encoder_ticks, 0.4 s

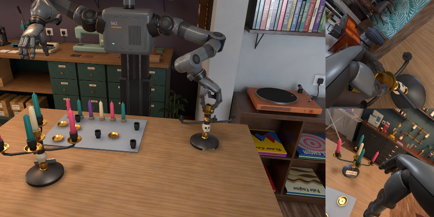R joints 49 118 -47 139 73 -41 66, 522 -299 1254, 15 13 -98, 99 -8 14, 96, tips 17 -13 122, 29 106 123, 6 107 125, -18 107 121. L joints 23 77 -35 112 45 -103 123, 505 468 1063, 0 -1 -100, -1 -100 1, 27, tips 17 -21 124, 25 -64 125, 6 -65 125, -13 -40 67. Torso joints 796. Camera 1568 350 1557, -89 -8 -44, -11 99 3
2603,3392,1519,3629,2879,1579,2799,96,17,-13,122,29,106,123,6,107,125,-18,107,121,2308,2927,1649,3318,2564,873,3451,27,17,-21,124,25,-64,125,6,-65,125,-13,-40,67,796

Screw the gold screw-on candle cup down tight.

2603,3394,1519,3630,2878,1579,2800,96,17,-13,122,29,106,124,6,107,125,-18,107,121,2230,3018,1670,3383,2537,1045,3319,8,19,-45,118,24,-51,121,6,-54,121,-13,-40,64,796
